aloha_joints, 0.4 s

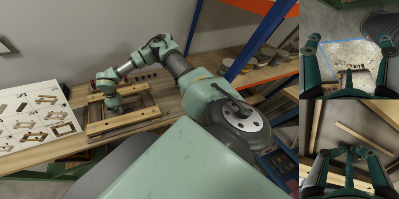R joints 88 32 -112 103 -120 81 -16, 475 -151 28, 0 0 -100, -43 -90 0, 12, tips 0 -15 147, 11 7 146, -12 8 146. L joints -10 121 12 122 -89 89 -82, 347 396 281, 0 0 -100, 0 -100 0, 142, tips 0 82 147, 71 -41 147, -71 -41 147. Torso joints 429. Base. Head -42 52. Camera 81 -49 597, 45 -42 -79, -68 -74 0
[-0.174, 2.116, 0.205, 2.126, -1.555, 1.545, -1.429, 1.00, 0.000, 0.082, 0.147, 0.071, -0.041, 0.147, -0.071, -0.041, 0.147, 1.539, 0.561, -1.950, 1.790, -2.092, 1.407, -0.273, 0.08, 0.000, -0.015, 0.147, 0.011, 0.007, 0.146, -0.012, 0.008, 0.146, 0.429, 0.000, 0.000, 0.000, -0.741, 0.908]

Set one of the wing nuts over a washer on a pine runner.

[-0.174, 2.116, 0.205, 2.126, -1.555, 1.545, -1.429, 1.00, 0.000, 0.082, 0.147, 0.071, -0.041, 0.147, -0.071, -0.041, 0.147, 1.547, 0.562, -1.948, 1.793, -2.088, 1.412, -0.276, 0.00, 0.000, -0.011, 0.146, 0.008, 0.005, 0.145, -0.009, 0.004, 0.144, 0.429, 0.000, 0.000, 0.000, -0.741, 0.908]
